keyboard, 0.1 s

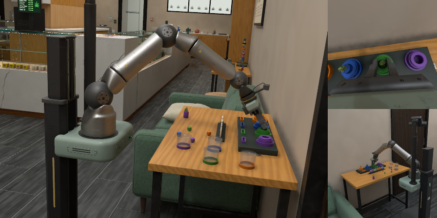R 457 416 1445, 55 82 -14, -25 0 -97, 27. Base. Camera 488, 1 25 97, 100 -6 0

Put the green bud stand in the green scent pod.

> z14
